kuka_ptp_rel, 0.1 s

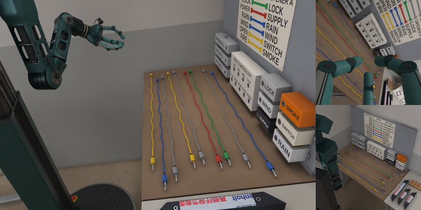R joints -58 -9 139 -30 -84 110, 397 150 332, 85 -37 -37, -17 -87 46, 27, tips 0 -22 153, 19 11 152, -19 11 152. Torso joints 835. Base. Camera 208 -876 605, 26 81 -52, 92 -36 -11

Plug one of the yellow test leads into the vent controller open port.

PTP_REL {A1 0.22, A2 0.07, A3 -0.10, A4 0.18, A5 0.08, A6 -0.12}
GRIP(27.6)
SET_base({forward 27.4, left -0.1, turn_left -0.26})
